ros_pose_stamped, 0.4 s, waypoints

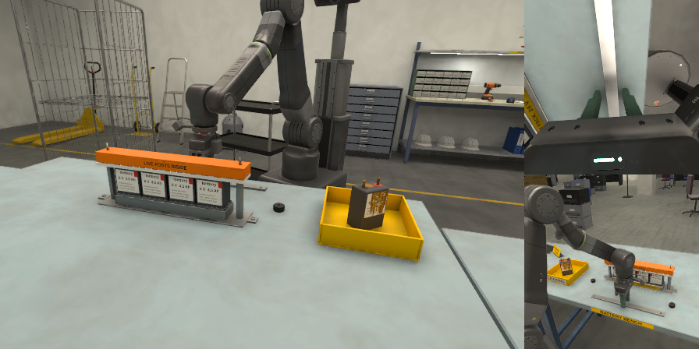R 492 -62 18, 0 0 -100, -92 -40 0, 39. Base. Camera 1039 566 321, -75 -58 -33, -62 78 3
pose: {position: {x: 0.4915, y: -0.0621, z: 0.0179}, orientation: {x: 0.837, y: -0.548, z: -0.002, w: 0.002}}
gripper: {position: 0.0385}
base: {forward: 0.0000, left: 0.0000, turn_left: 0.000}

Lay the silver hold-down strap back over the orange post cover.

pose: {position: {x: 0.4911, y: -0.0624, z: 0.0146}, orientation: {x: 0.837, y: -0.548, z: -0.001, w: 0.001}}
gripper: {position: 0.0000}
